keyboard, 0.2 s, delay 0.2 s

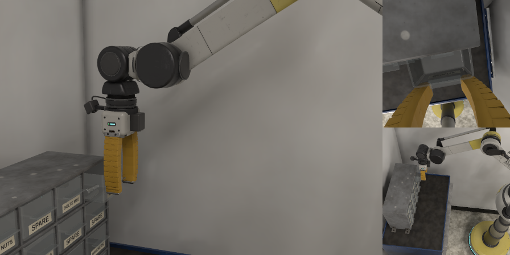R -144 293 832, -1 100 0, 28 0 96, 53. Camera 547, 0 19 98, 100 -2 0

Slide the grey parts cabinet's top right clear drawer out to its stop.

> d24 s8 x7
